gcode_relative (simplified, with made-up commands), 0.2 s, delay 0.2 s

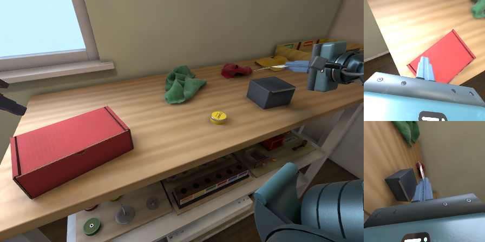R 321 -620 176, 92 -28 -26, 25 -8 96, 0. L 573 31 146, 39 -42 -82, -74 -67 -1, 0. Base. Head -37 36. Camera 99 -53 349, 65 -49 -58, -60 -80 0

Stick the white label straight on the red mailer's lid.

T1 G91 G1 X23.1 Y43.0 Z11.8 A-0.1 B0.0 C1.5 S0.0
